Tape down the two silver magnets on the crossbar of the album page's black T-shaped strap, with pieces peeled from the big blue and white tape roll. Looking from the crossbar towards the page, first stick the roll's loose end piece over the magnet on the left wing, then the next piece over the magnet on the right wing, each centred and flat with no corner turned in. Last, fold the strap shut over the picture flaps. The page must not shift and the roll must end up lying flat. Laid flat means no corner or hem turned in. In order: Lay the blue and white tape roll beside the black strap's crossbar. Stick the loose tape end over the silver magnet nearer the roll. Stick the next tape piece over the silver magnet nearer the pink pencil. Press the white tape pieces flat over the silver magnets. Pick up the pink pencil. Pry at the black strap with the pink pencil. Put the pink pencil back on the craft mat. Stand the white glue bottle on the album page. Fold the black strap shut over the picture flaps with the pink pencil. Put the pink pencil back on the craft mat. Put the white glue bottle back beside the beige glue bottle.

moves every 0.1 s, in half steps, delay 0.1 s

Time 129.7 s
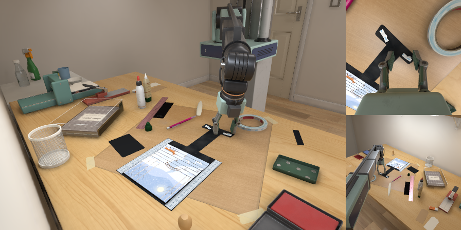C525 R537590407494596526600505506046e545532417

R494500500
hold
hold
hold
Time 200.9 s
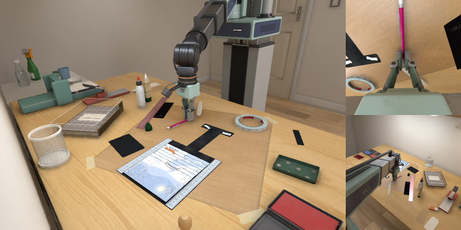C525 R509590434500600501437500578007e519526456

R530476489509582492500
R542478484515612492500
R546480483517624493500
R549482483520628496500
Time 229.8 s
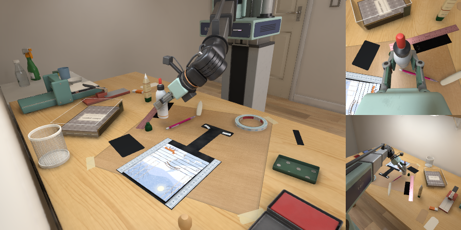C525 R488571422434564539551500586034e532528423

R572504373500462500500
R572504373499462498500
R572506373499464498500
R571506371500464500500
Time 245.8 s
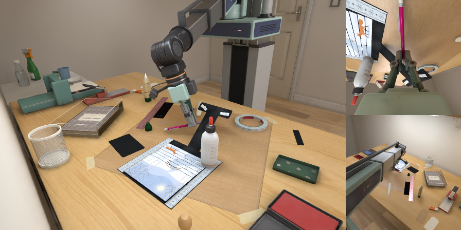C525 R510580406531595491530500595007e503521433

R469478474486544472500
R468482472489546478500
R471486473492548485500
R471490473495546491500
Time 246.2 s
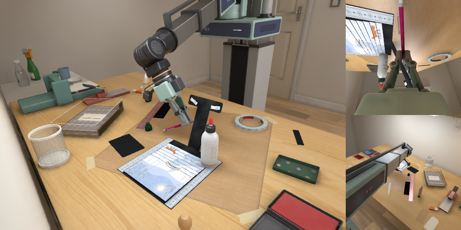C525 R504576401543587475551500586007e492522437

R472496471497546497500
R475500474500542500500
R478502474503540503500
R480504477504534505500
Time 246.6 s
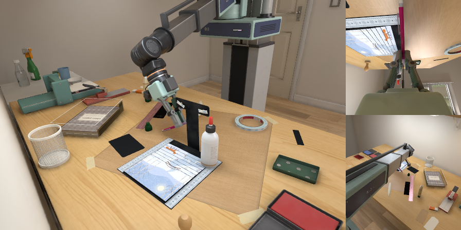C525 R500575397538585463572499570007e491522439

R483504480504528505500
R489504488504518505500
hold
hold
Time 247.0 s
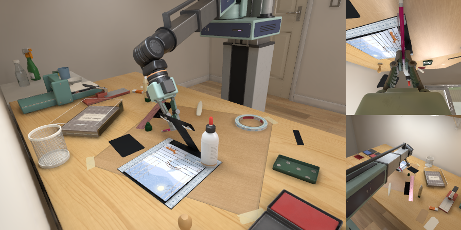C525 R497576393529586459583499556007e492521438

hold
hold
hold
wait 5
R496486520512470511500
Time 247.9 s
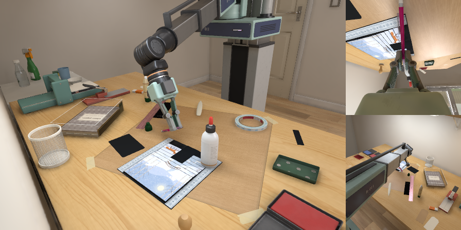C525 R497576393528587459583499555007e493521438

R495474539524438521500
R497466564529414530500
R505472578527406534500
R514484592520404535500
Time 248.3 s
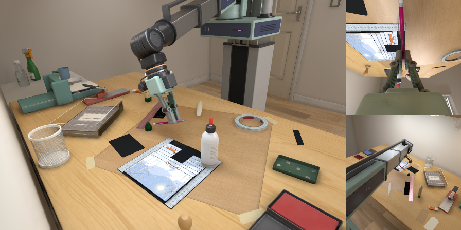C525 R496572400527594478561501579007e492516434

R522494598515404535500
R527510601509404532500
R531522603505404530500
R536536596501404526500
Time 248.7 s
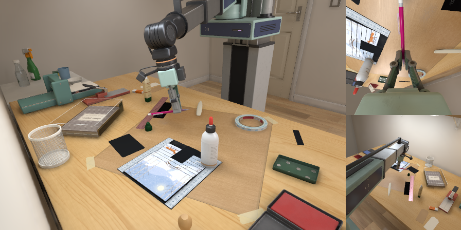C525 R499572416514599498510501599007e501511438

R541546589497404521500
R540558576495404515500
R537566561495408510500
R527564537497434505500
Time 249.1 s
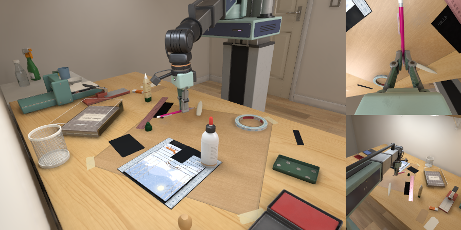C525 R506580430502600501456500590007e514516450

R514556519497464503500
R505544506
R501532502
R500518500
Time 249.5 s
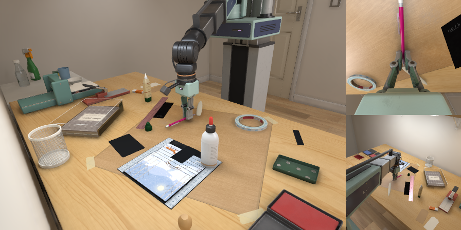C525 R509589434500600500438500578007e518524456

hold
hold
hold
R500500500500500500524
hold
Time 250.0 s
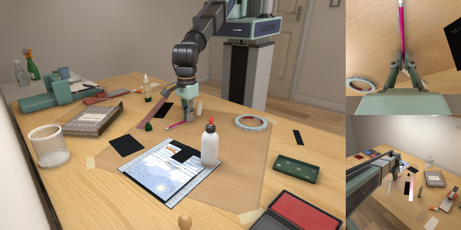C525 R509590434500600499438501578007e518526456

hold
hold
hold
hold
R500480500
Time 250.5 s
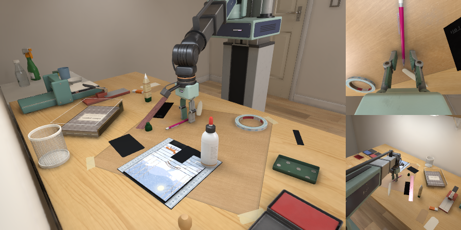C525 R509590434500600499438501578031e518526456

R498460491498500504500
R485456452486498518500
R469466407474494534500
R459482371464490544500
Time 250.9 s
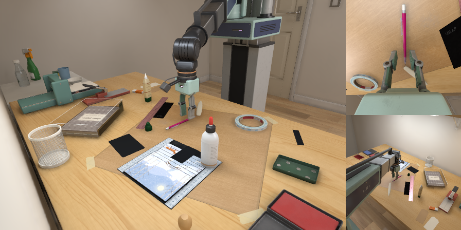C525 R507585430495600496437500578031e519522455

R454494357458486550500
R455506351456482549500
R457518357454480545500
R466528391467484532500
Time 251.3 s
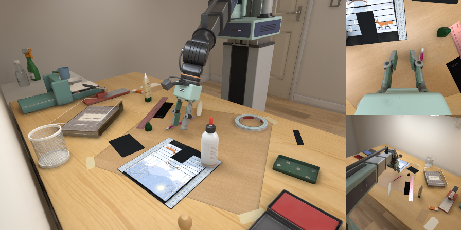C525 R500584407471592472431500572031e524524446

R476532436
R488524474
R495514491
hold
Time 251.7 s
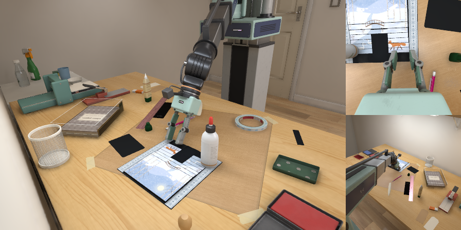C525 R496589396463584461427500569031e525533441

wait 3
R500502500
R500504500
R500506500
R500508500
hold
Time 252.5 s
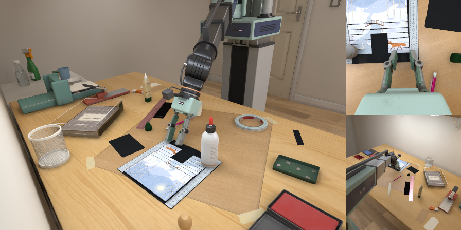C525 R496589396463584460427500568031e525534441

R500508500500500500500
R499508498
R497508497500498500500
R496508498
R495508497500496500500
R495508497500496500500
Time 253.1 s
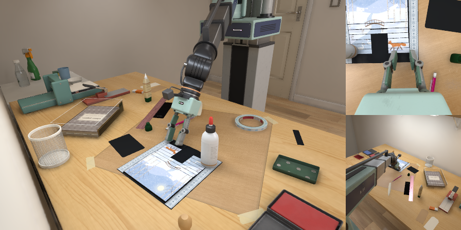C525 R496589396463584460427500568031e525534441

R495508497500496500500
R495508497
hold
hold
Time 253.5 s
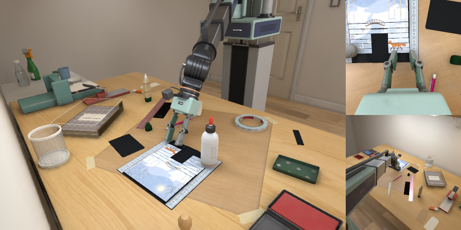C525 R496589396464584459425500567031e524534441

hold
R496506498
R496504498500498500500
R496502498
R496500498
hold
R497500500
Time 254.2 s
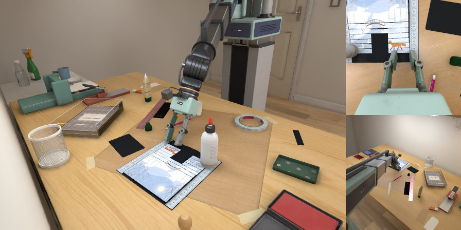C525 R495589395464584459425500566031e524534441

hold
hold
hold
R507482508500500500523
R519464513502502499500
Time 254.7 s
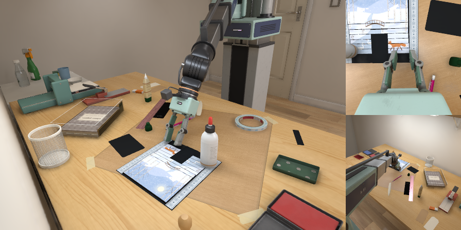C525 R495589395464584459425500566031e524534441

R562452513506514498500
R606454506510528499500
R629462493513538502500
R629468483512544505500
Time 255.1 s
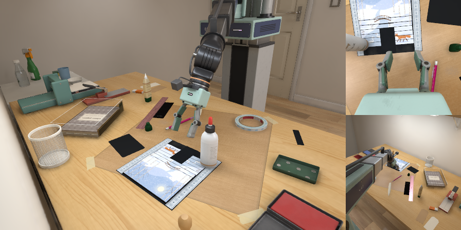C525 R506582397462585465431499572054e531528441

R614474472508548509500
R599478461505550514500
R583486449500552518500
R566490439496552522500
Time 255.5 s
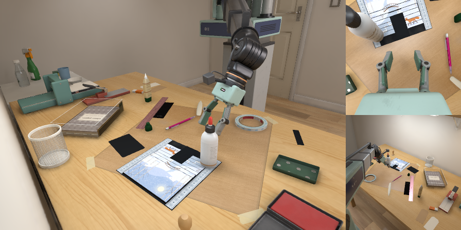C525 R525578392449584481453492588054e554524429

R547496427491552526500
R533500416487550530500
R515506405481550533500
R502510402476546534500
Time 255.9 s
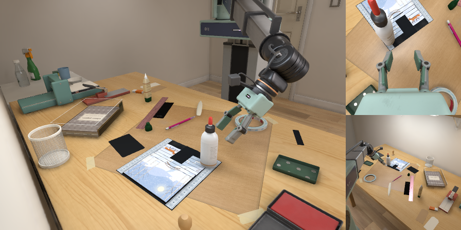C525 R533577380434575494482492598054e570528410

R495510427483532526500
R496506459
R497502487497506505500
hold
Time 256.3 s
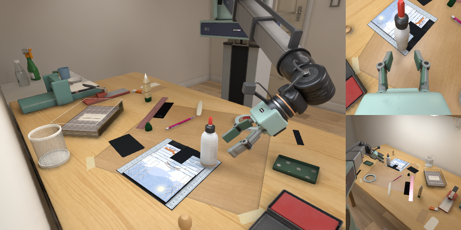C525 R532578369424565500500500600054e576535393

hold
hold
R486502499
R472504498
R459506499
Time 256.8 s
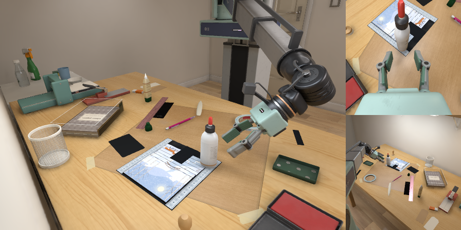C525 R532578369424564500501500600054e576535393

R456506499
R456506499
R458506497
R465504499
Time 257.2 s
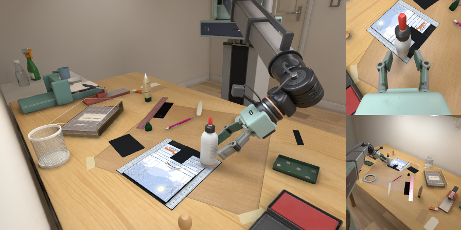C525 R525579369424565500500500600054e569536392

R473504500
R480502499
R483502499
R487500501
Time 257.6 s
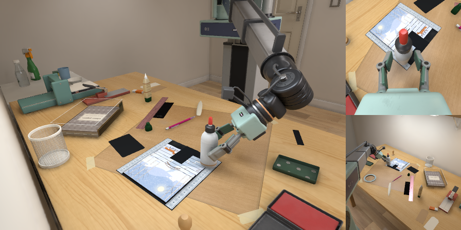C525 R520580368424565500501500600054e565537392

R493500501
hold
hold
R500500500500500500478
hold
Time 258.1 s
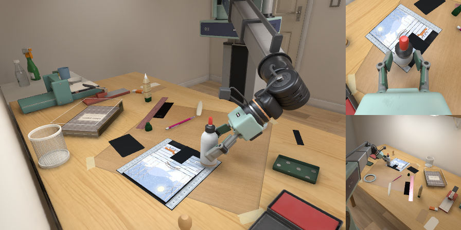C525 R518580368424565500500500600054e563537392

hold
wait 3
R500500500500500500497
hold
hold
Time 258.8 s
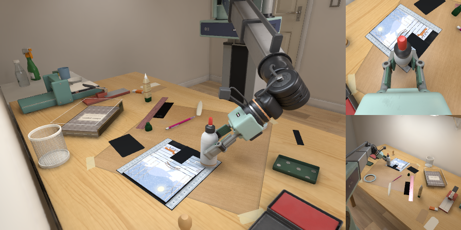C525 R518580368424565500500500600034e563537392

hold
R500492500
R500482500
R500462500
R495448507500502500500
R476448542499512498500
